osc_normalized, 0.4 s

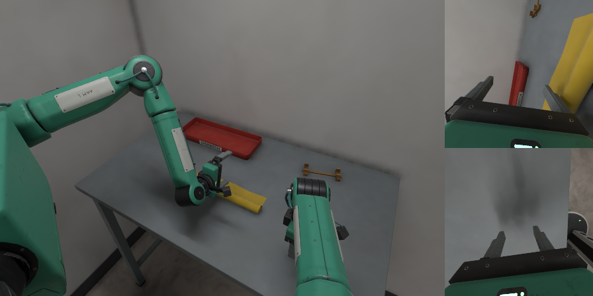R 654 -253 952, 0 1 -100, -91 -41 -1, 62. L 649 93 981, 88 39 -25, -23 -11 -97, 110. Base. Camera 279 -504 1627, 40 68 -62, 84 -54 -4

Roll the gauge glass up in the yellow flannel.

[0.000, 0.000, 0.000, 0.000, 0.000, 0.000, -0.13, -0.159, -0.069, 0.038, 0.000, 0.000, 0.000, -1.00, 0.000, 0.000, 0.000]
